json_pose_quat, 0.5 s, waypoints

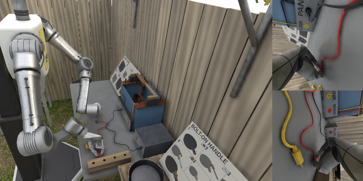R 346 -396 13, 8 -71 -70, 99 11 0, 0, tips 17 38 132, 18 60 133, 7 48 70, -11 46 62. L 372 9 14, -39 59 -71, -83 -55 0, 7, tips 16 -33 136, 17 -66 137, 7 -47 80, -11 -43 71. Base. Camera 216 -1111 918, 36 77 -52, 93 -37 9
{"right": {"position": [0.346, -0.396, 0.013], "rotation": [0.288, 0.615, 0.688, -0.256], "gripper": 0.000, "thumb": [0.017, 0.038, 0.132], "index": [0.018, 0.060, 0.133], "middle": [0.007, 0.048, 0.070], "ring": [-0.011, 0.046, 0.062]}, "left": {"position": [0.372, 0.009, 0.014], "rotation": [0.182, -0.814, 0.435, 0.338], "gripper": 0.007, "thumb": [0.016, -0.033, 0.136], "index": [0.017, -0.066, 0.137], "middle": [0.007, -0.047, 0.080], "ring": [-0.011, -0.043, 0.071]}, "base": [0.000, 0.000, 0.000]}

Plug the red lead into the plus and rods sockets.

{"right": {"position": [0.346, -0.396, 0.011], "rotation": [0.286, 0.615, 0.689, -0.256], "thumb": [0.020, 0.070, 0.117], "index": [0.023, 0.034, 0.119], "middle": [0.007, 0.049, 0.068], "ring": [-0.011, 0.046, 0.061]}, "left": {"position": [0.371, 0.011, 0.011], "rotation": [0.181, -0.815, 0.435, 0.337], "gripper": 0.000, "thumb": [0.019, -0.064, 0.125], "index": [0.021, -0.038, 0.126], "middle": [0.007, -0.047, 0.077], "ring": [-0.011, -0.043, 0.069]}}
